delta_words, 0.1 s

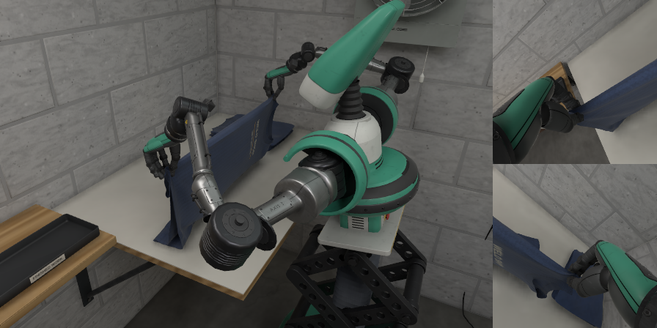R 105 481 1469, -10 99 5, -91 -11 40, 0, tips 15 38 124, 22 52 126, 5 51 125, -12 47 121, -28 85 110. L -202 501 901, 3 100 3, 88 -1 -47, 0, tips 15 -36 125, 21 -51 126, 6 -51 125, -13 -47 122, -28 -48 109. Base. Camera 1563, 1 47 88, 100 -1 0

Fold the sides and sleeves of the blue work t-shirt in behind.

R right 4 down 4 near 2 tipnear 1t505538478i497474486m500489494r500501500 L right 2 down 1 near 2 tipaway 0 close 1t505457476i497525487m499511493r500500500l500500500 B500500500
